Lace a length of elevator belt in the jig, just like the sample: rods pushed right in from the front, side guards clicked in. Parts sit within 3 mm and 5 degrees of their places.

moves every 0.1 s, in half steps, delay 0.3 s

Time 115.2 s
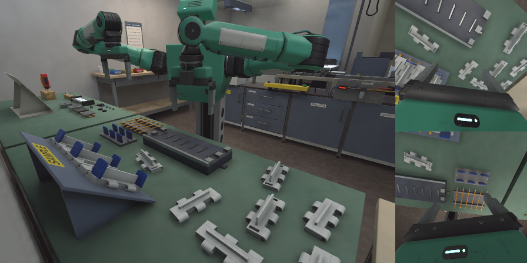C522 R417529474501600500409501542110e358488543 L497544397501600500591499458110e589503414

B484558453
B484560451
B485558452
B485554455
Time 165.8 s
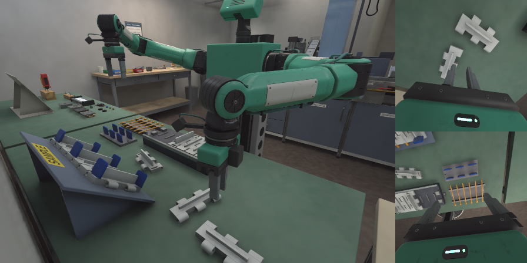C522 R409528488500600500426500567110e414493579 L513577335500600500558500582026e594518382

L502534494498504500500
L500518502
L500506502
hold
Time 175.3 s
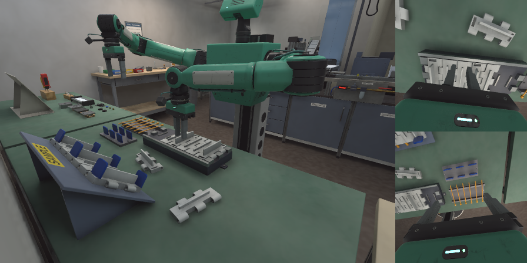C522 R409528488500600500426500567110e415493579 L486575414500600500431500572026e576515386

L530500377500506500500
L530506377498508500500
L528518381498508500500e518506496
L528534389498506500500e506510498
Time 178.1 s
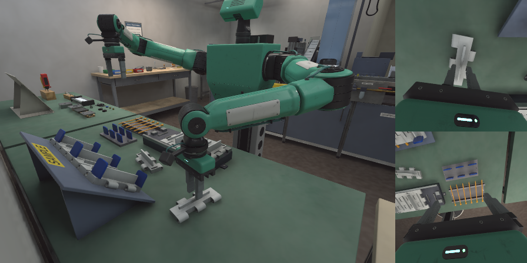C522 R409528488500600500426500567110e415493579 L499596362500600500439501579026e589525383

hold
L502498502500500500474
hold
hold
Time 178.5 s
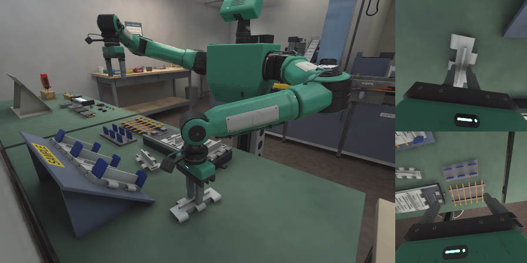C522 R409528488500600500426500567110e415493579 L499598362500600499439501579026e588526383

hold
hold
hold
L500478500
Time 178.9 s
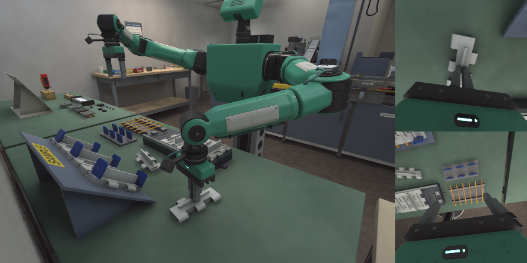C522 R409528488500600500426500567110e415493579 L499598362500600499439501579005e588526383

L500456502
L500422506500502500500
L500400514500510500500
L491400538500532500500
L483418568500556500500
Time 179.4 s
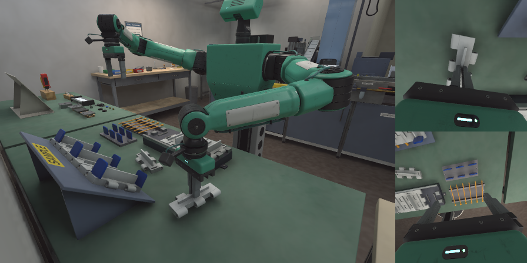C522 R409528487500600500426500567110e415493579 L498589362500600499439500579005e589522383

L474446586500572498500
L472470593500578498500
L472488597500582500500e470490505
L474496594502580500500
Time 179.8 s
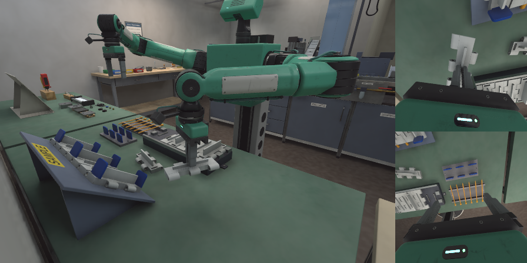C522 R409528488500600500426500567110e415493579 L495572375500600499472501596005e588515383

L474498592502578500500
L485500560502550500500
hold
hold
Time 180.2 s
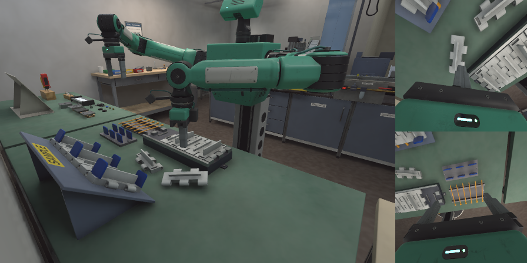C522 R409528488500600500426500567110e415493579 L488571395500600499532501595000e581513385

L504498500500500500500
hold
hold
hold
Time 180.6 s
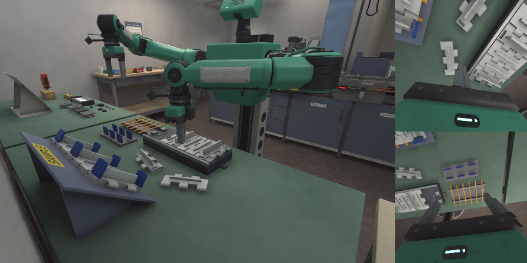C522 R409528488500600500426500567110e415493579 L488571398501600499540501592000e580513385

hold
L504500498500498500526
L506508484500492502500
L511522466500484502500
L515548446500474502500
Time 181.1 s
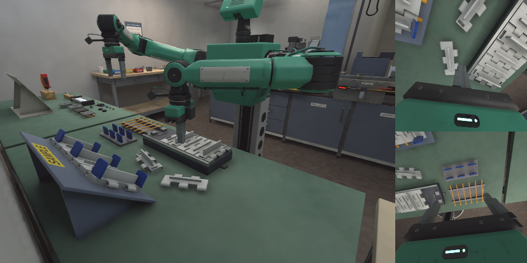C522 R409528488500600500426500567110e415493579 L487571398501600499540501592000e580513385

L517570440500470502500
L513566458500480502500
L506548484498492500500
L504528498
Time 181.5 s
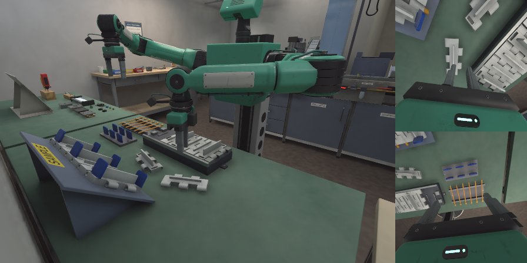C522 R409528488500600500426500567110e415493579 L489578390500600499526501597026e584518384

L502512502
hold
L502500500
hold
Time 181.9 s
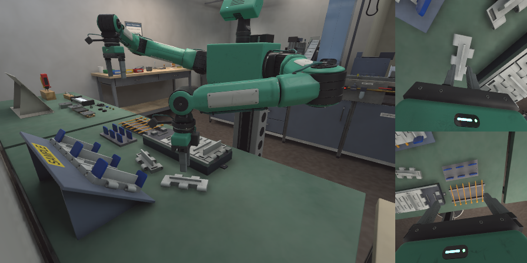C522 R409528488500600500426500567110e415493579 L490588386500600499520501598026e584522384

hold
L502508502
L502520502
L502530500
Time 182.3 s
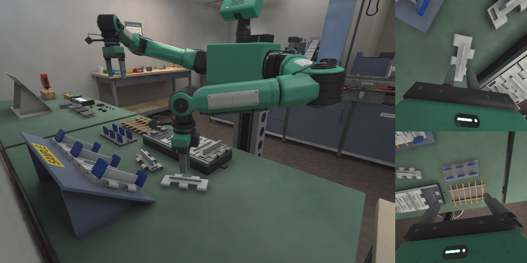C522 R409528488500600500426500567110e415493579 L490588386500600499520501598026e584522384

L502536500
L502532500
L502526500
hold
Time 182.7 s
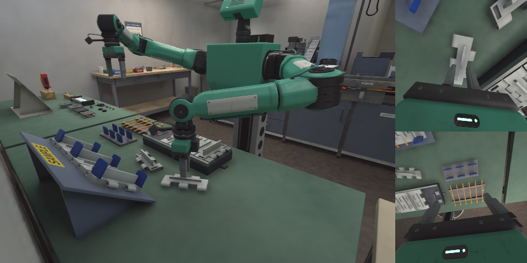C522 R409528488500600500426500567110e415493579 L490595386500600499520501598026e583525384

L502502502
L502498502500500500474
hold
hold
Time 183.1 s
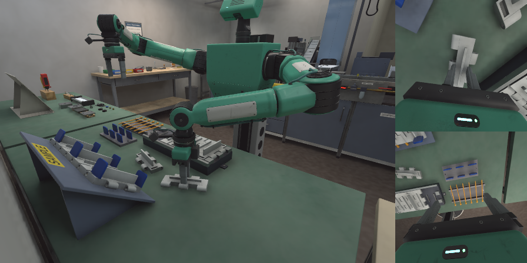C522 R409528488500600500426500567110e415493579 L490598386500600499520502598026e583527385

hold
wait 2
L502478500
L502454502
L502418502
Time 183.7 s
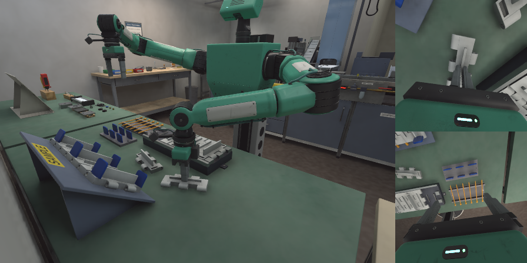C522 R409528488500600500426500567110e415493579 L490598386500600499520501598005e583527385

L500396510500506500500
L491398540500532500500e488452500
Re498502494 L481420574500558500500e472460505
L474450594500574500500e460478509
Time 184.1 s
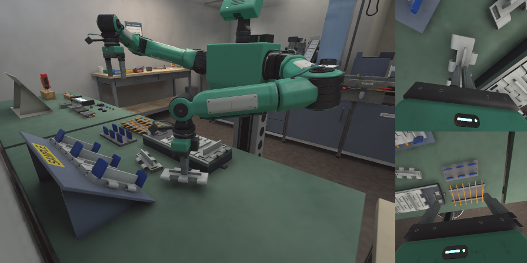C522 R409528488500600500426500567110e415493579 L490586386500600498520502598005e584520384

L470474605502582500500e450488513
L470488605500582500500
L472494605500584500500
L472496607500584500500
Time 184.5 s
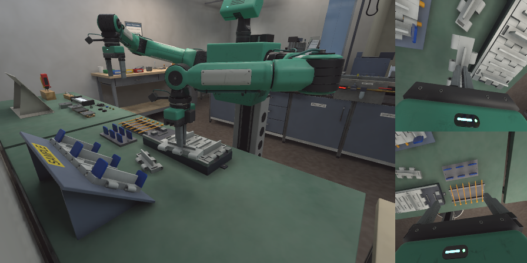C522 R409528488500600500426500567110e414493579 L486571402499600499561502579006e577513386

L472498605500582500500
L472498605500584500500
L472500605502584500500
L472502605502582500500
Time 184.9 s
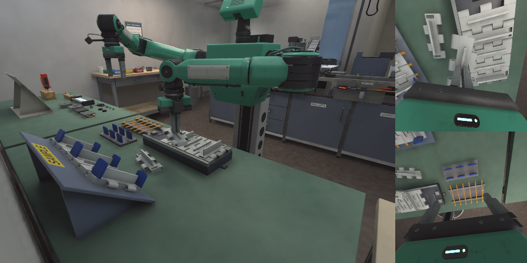C522 R409528488500600500426500567110e414493579 L480570423499600499594501534005e567513389

L472508603500582500500
L476526592500572500500
L481546576500560500500
L491552544500536500500
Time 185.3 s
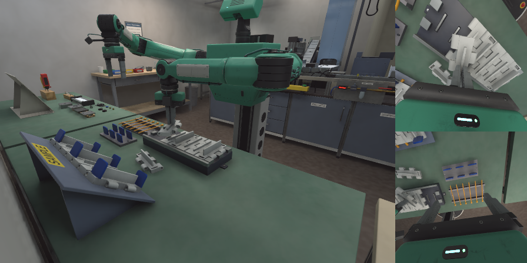C522 R409528488500600500426500567110e414493578 L472571449499600500593500464005e548515399

L500544512
L502524500
hold
hold
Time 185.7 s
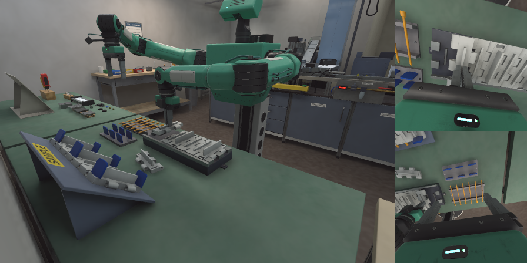C522 R408528488500600500426500567110e414493578 L468581462500600499574499433005e541520404

hold
hold
hold
hold
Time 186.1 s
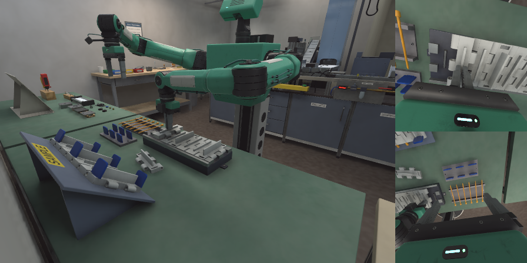C522 R409528488500600500426500567110e414493578 L468583462500600499574500433005e541521404

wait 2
L504504498
L506512498500502502500
L506516498
L504516500
L502516500
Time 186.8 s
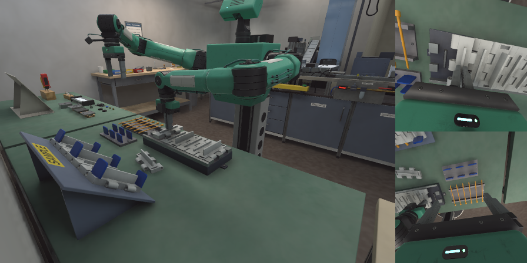C522 R409528488500600500426500567110e414493578 L468584462500600499574500433005e541522404

L502514500
hold
hold
hold
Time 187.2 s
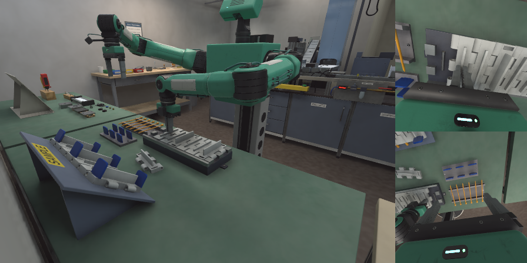C522 R409528488500600500426500567110e414493578 L469588462499600500574500433005e542524404

L504496498
L504488498
L504480500
L504474500
L504476502
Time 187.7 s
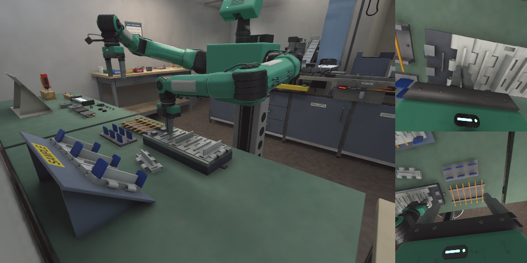C522 R408528488500600500426500567110e414493578 L469587462499600500574501433005e542523404

L502480500
L502488500
hold
hold
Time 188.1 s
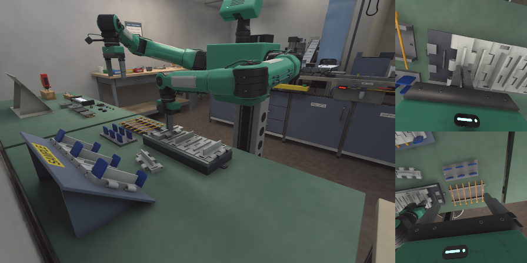C522 R409528488500600500426500567110e414493578 L469583462499600499574500433005e542521403

hold
hold
L504498500
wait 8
L502504500502500500500
L500512502
L500516500
L502516500
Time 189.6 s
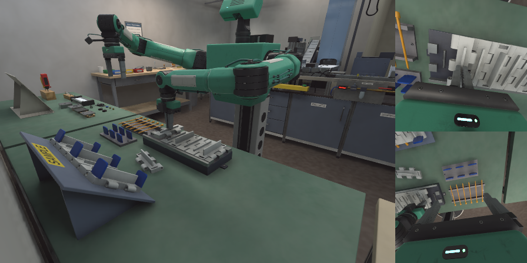C522 R409528488500600500426500567110e414493578 L469583462499600499574500433005e542521403

L504516500
L504514500
L502508500
hold
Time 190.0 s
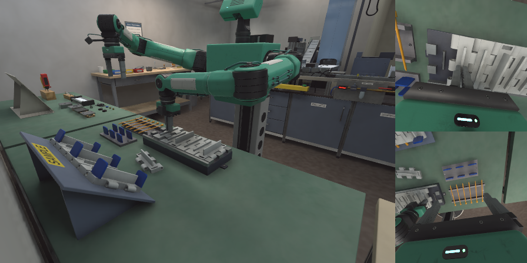C522 R409528488500600500426500567110e414493578 L469587462499600500574501433005e542523404

hold
L502498500
hold
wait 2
L502498500500500500521
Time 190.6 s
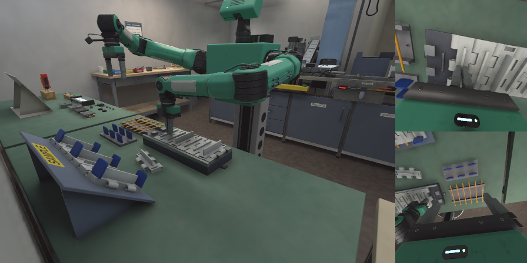C522 R409528488500600500426500567110e414493578 L469588462499600500574501433005e542524404

L502500500
hold
L504500500
L504498500
L504482498500498500500
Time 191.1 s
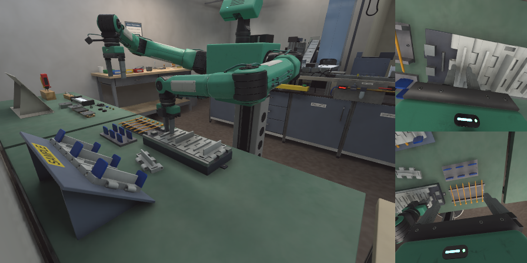C522 R409528488500600500426500567110e414493578 L469588462499600500574501433026e542524404

L500460494500494500500
L489452466500470502500
L475454432500440502500
L470470409500422500500
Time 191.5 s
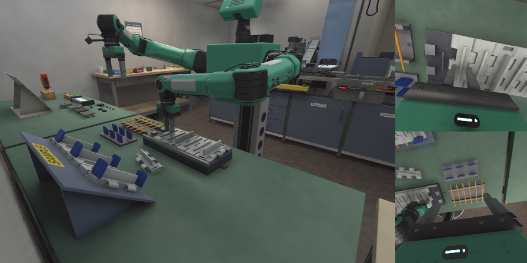C522 R409528488500600500426500567110e414493578 L468584461499600500575501434026e542522403

L466486401500414500500
L466496401500412500500
L464498403500412500500
L466510405500414500500
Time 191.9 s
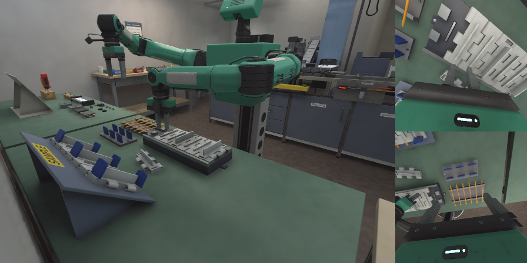C522 R409528488500600500426500567110e414493578 L462578444499600500598501482026e545519401

L468522407500418500500
L477534432500440500500
L489540468498470500500
L496530490498488502500
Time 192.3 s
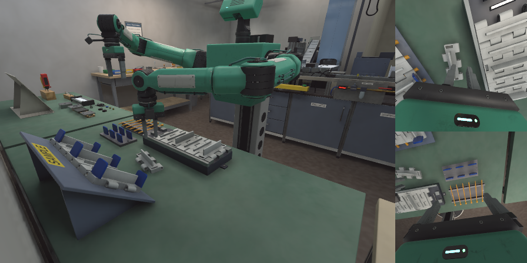C522 R409528488500600500426500567110e414493579 L454580422500600500589500546026e545520401

L502514498
L504504500
hold
hold
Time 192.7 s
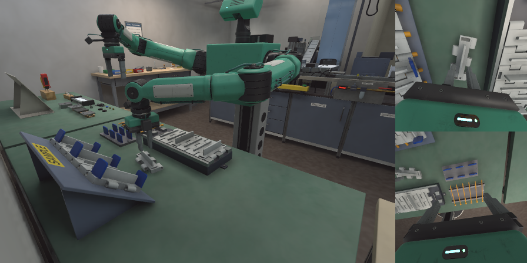C522 R408528488500600500426500567110e414493579 L452587418500600500581500559026e544523402

L502498500
hold
L502502500
L502510500
L504522500500500498500
L504534502
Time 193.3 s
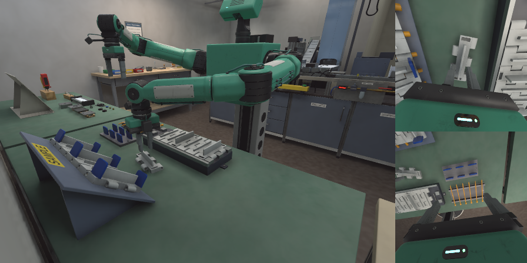C522 R409528488500600500426500567110e414493579 L452587418499600500581501558026e544524402

L502536502
L502530502498500500500
L504520500
hold
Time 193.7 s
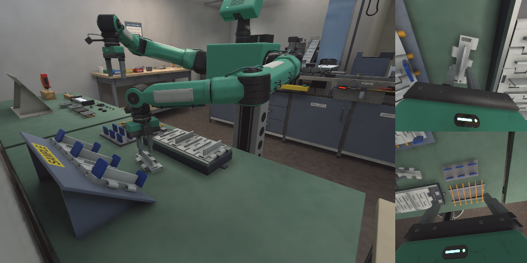C522 R409528488500600500426500567110e414493578 L452593418500600500581500558026e543528403

hold
L502498500500500500474
hold
hold
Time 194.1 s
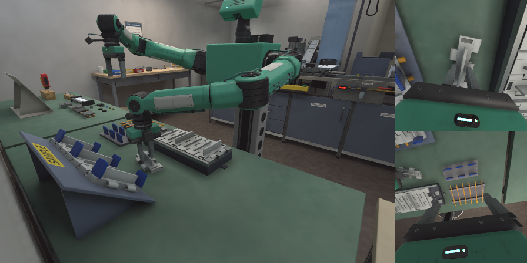C522 R409528488500600500426500567110e414493578 L452597418500600499581500558026e543529403

hold
hold
hold
L502478502
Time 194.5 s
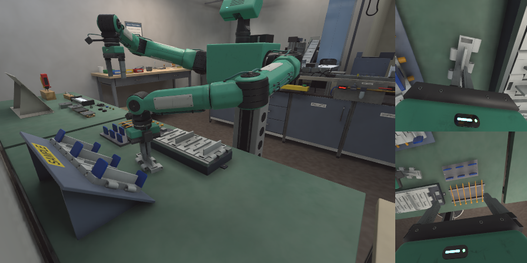C522 R409528488500600500426500567110e414493578 L452597418500600499581500559006e543529403

L502454502
L504420502
L506396508500494500500
L509396532500468500500
L511416560502440500500
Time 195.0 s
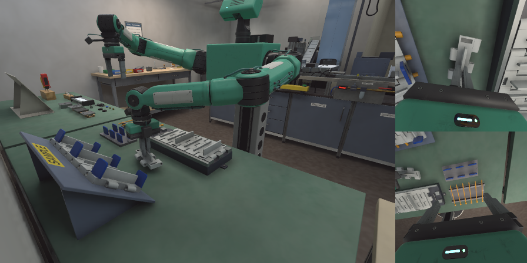C522 R408528488500600500426500567110e414493579 L452588418500600499581500558005e544524402

L513450578500424500500
L514476582500420500500
L516490586500418500500
L516494586502416500500
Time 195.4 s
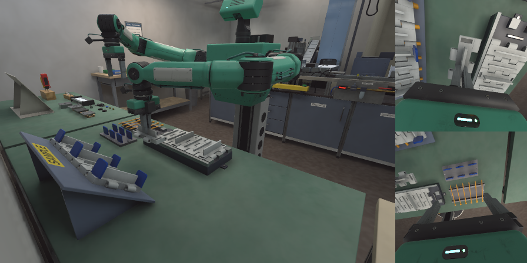C522 R409528488500600500426500567110e414493579 L453570430500600499553501585005e543515402

L516498586502414500500
L514500584500416500500
L514502586500416500500
L514506584500418500500
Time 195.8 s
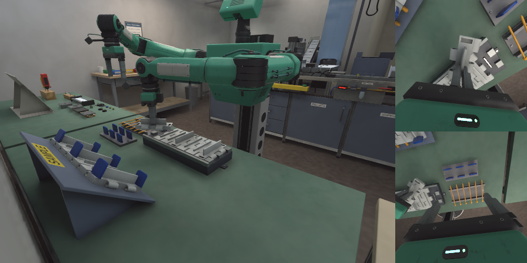C522 R409528488500600500426500567110e414493578 L456569446500600500500500600006e541515404

L515526574500426500500
L513546560500440500500
L509552534500464500500
L504544512
